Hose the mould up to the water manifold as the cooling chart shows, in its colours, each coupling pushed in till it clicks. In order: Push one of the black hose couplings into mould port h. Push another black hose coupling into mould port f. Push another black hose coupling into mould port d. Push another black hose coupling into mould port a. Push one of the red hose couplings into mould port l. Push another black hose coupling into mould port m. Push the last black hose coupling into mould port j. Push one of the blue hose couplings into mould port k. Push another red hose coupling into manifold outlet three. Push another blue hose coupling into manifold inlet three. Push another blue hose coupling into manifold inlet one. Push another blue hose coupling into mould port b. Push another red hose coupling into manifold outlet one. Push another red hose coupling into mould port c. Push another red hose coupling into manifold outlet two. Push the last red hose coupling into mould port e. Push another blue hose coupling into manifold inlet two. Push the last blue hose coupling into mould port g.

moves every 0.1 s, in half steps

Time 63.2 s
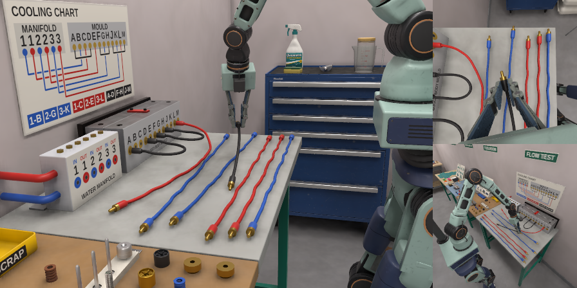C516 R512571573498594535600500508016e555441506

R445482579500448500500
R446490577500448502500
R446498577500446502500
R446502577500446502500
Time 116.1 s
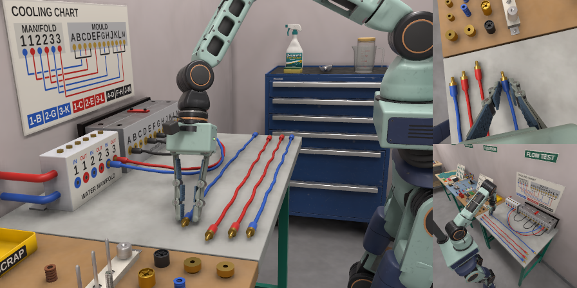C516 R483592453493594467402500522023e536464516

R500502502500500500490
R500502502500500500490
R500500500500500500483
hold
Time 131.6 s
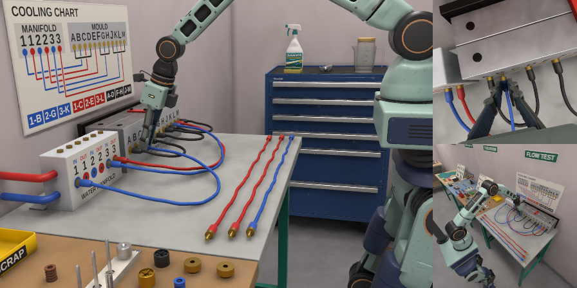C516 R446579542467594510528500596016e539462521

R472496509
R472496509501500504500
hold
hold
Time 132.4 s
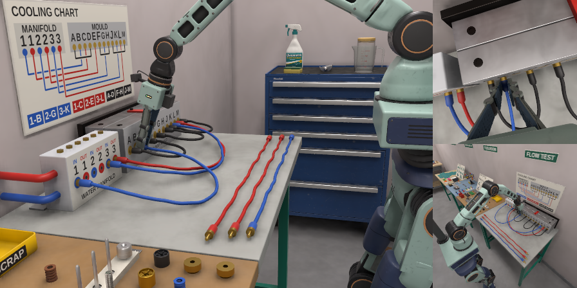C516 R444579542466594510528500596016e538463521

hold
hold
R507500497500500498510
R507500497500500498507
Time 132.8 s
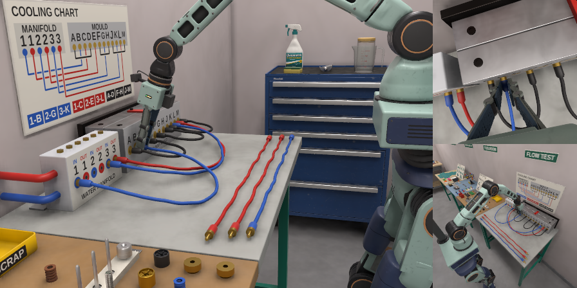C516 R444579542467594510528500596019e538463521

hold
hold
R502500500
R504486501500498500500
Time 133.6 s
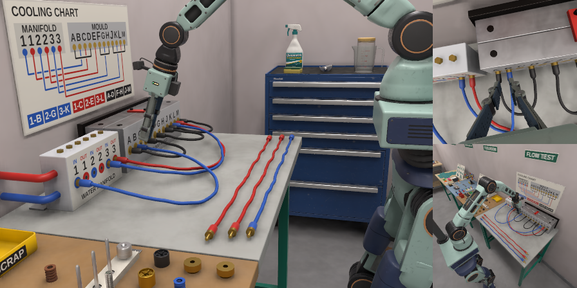C516 R449569535465594505514499599023e544455521

R547486401498456500500
R552498386498452498500
R555500381500450498500
R555500381500448498500
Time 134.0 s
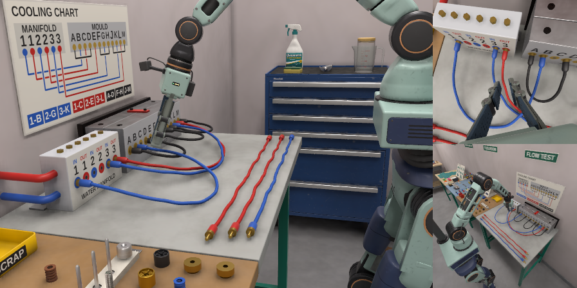C516 R461568510466594493477499597023e551447520

R555500379498448498500
R555502383498450500500
R555502383498450500500
R555500383498450498500
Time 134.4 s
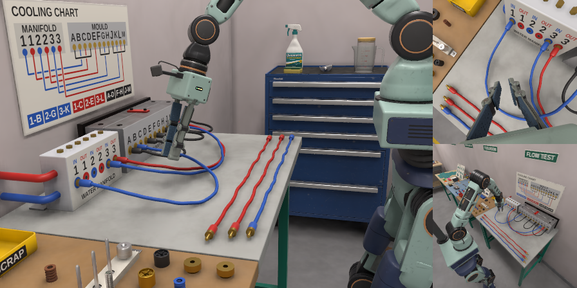C516 R473568484471594481441499581023e554443518

R555500383498450498500e496504501
R555502381498448498500e488510498
R554506385498450498500
R554518385498452500500
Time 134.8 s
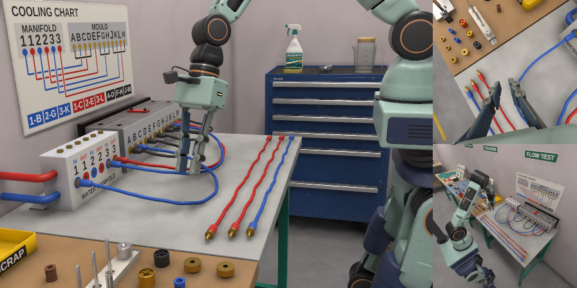C516 R485569458482594472415499553023e552444516

R551528392498454500500
R543532411498460498500
R535528428498468500500
R525522448498478500500
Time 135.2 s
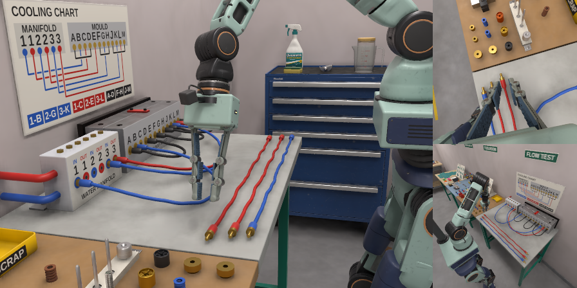C516 R494576439491594467404500527023e545450510

R517514465500486500500
R508508481500492500500
R503502495
hold
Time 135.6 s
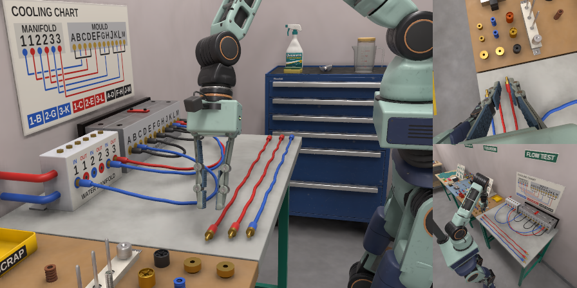C516 R496577436493594467402500522023e543452507

hold
hold
R499510504500502500500
R500524508500504500500
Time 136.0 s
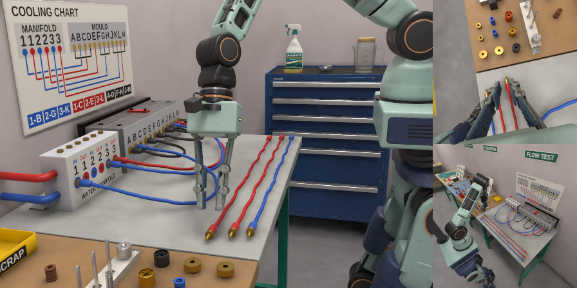C516 R496579436492594467403500523023e543453508

R502538513500506500500
R501546515500508500500
R502546513500506500500
R500542508
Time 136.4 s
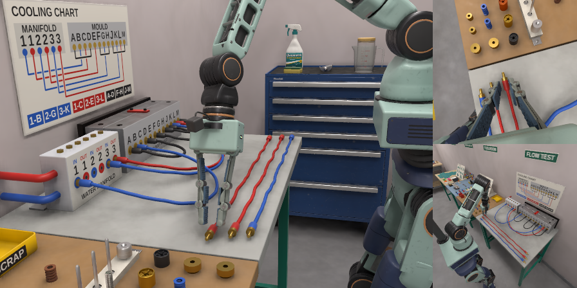C516 R496588439491594467404500527023e540456506

R500532502500502500500
R500522502
R500512500
hold
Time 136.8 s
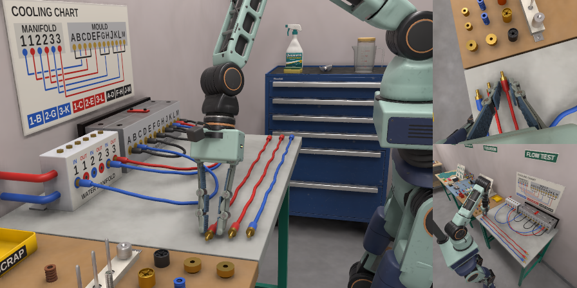C516 R496592439490594467404500528023e538459505

hold
R500504500
R500502500500500500490
R500502500500500500490
R500502500500500500490
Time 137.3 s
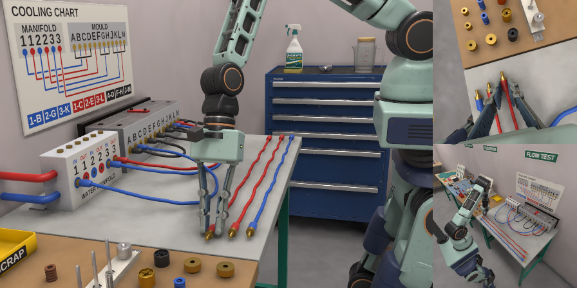C516 R496592439490594467404500528017e538459505

R500500500500500500492
R500500500500500500492
R500500500500500500492
R500498500
R500486500500502500500
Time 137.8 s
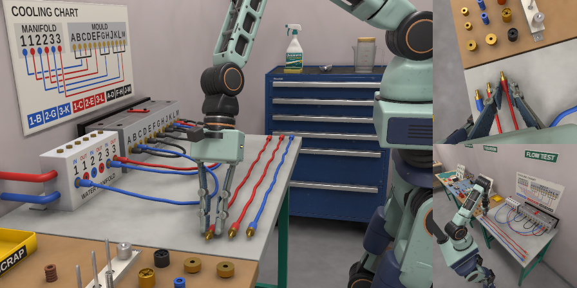C516 R496592439490594467404500528016e538459505

R500470500500506500500
R498450502500512500500
R493436505500518500500
R474430515500528498500
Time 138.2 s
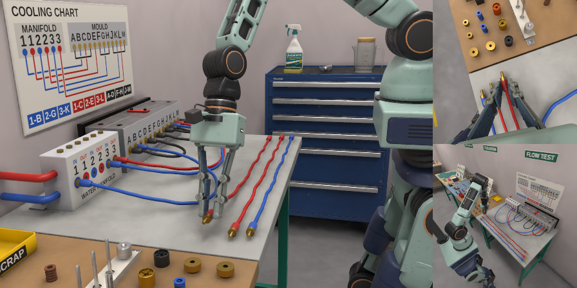C516 R495582440487594468407500537016e544451505

R454432527500540498500
R437450540502548498500
R429470547502550500500
R425482548502552500500
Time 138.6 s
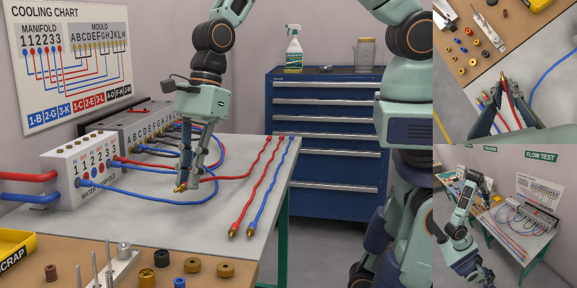C516 R485571446480594474422500562016e550445502

R422488551502552500500
R424496550502550502500
R424502550502552502500
R424504550502552500500
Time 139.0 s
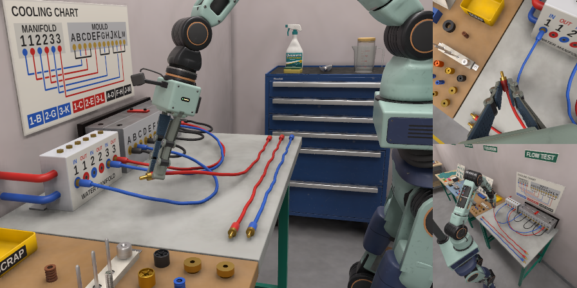C516 R468569458471594483452501587016e548447496

R424502550502552500500
R424502552502552500500
R424502550502550502500
R427506546502548502500
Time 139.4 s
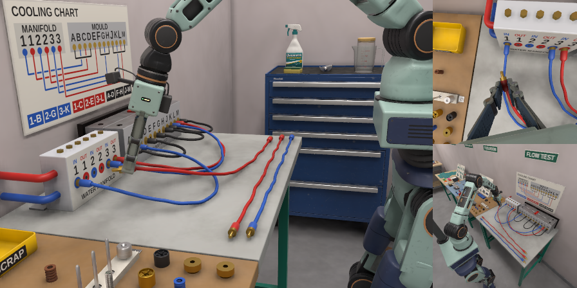C516 R449570470468595498494500600016e542455489

R432512545502546502500
R440526535502538500500
R450538525502530500500
R466538516500520502500
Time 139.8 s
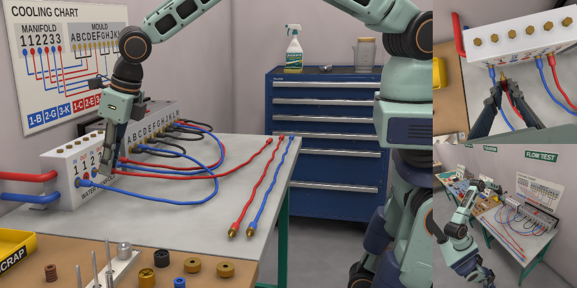C516 R436575478470595508524499597016e534470485

R480528506500508502500
R491514502500504502500
hold
R500500500
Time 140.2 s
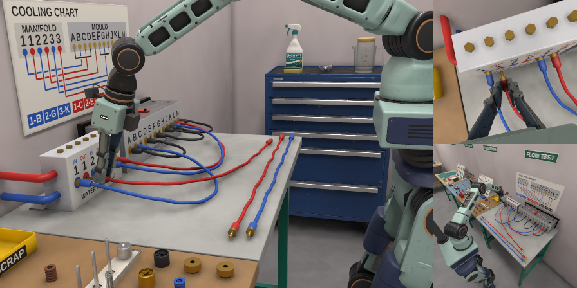C516 R433579479469595509528500596016e532474484

hold
hold
hold
hold
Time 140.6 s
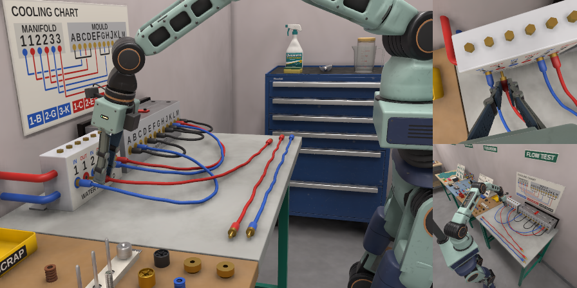C516 R433579479469595509528500596016e532474484

R498500502
R493498503
R489500504
R487500503
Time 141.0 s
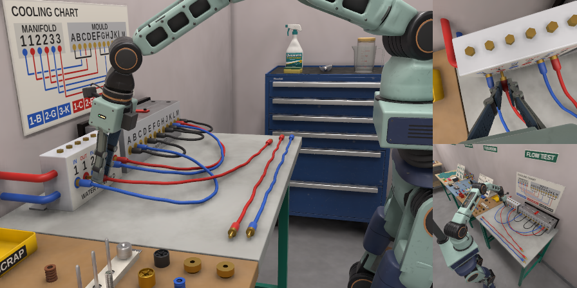C516 R431579480469595509528500596016e531475485

R487500503
R487498503
hold
R493502503
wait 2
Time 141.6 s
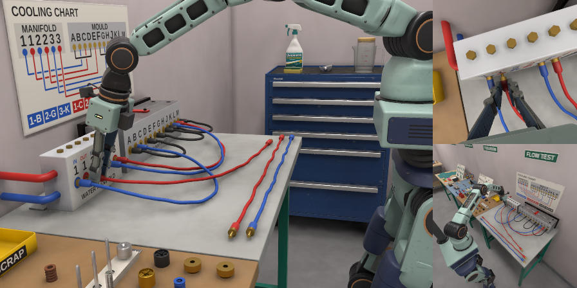C516 R430579480469595509528500596016e530478485

R485498505502500502500
R474496507
R470496508
R470494508501500506500
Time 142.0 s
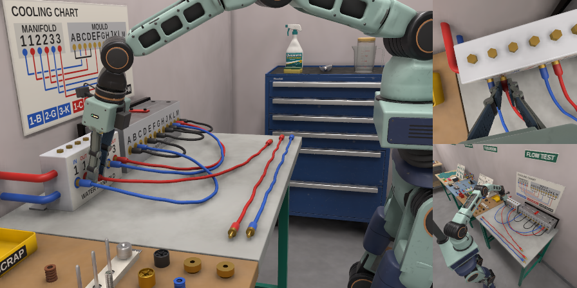C516 R428578480471595509528499596016e529482486

hold
hold
R487496503
R496498501499500504500
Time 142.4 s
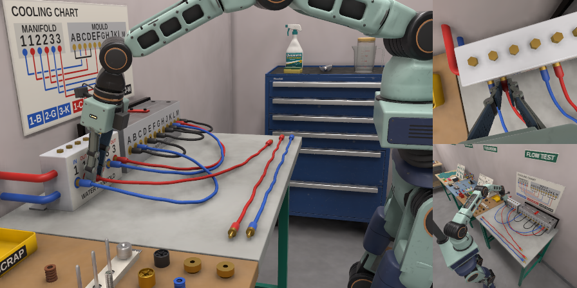C516 R427579481470595510528499596016e529482486

R500498500
R504500499
hold
hold
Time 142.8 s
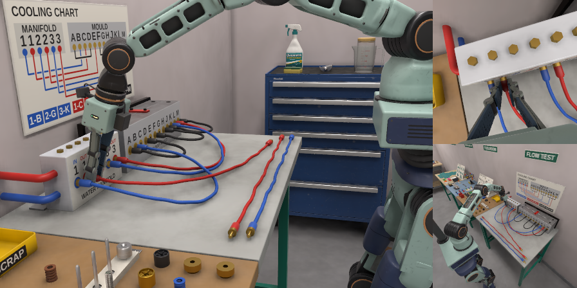C516 R427579481468594509528500596016e530480486

R504500499500500498510
R504500499500500498507
hold
R500500500
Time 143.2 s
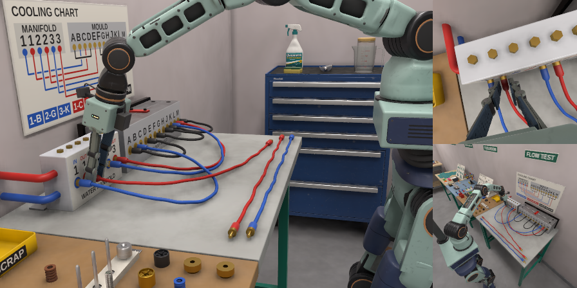C516 R428579480469595509528500596023e530480486

R500498502
R502486500500502500500
R508470502500506500500
R520454510500514500500
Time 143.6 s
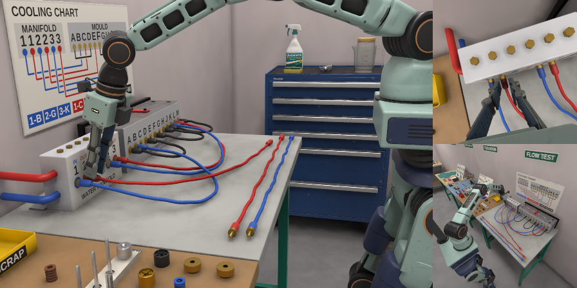C516 R429574481469595510531500595023e531477485

R536450524500522500500
R557464548500528500500
R575484571500534500500
R584494587502538500500
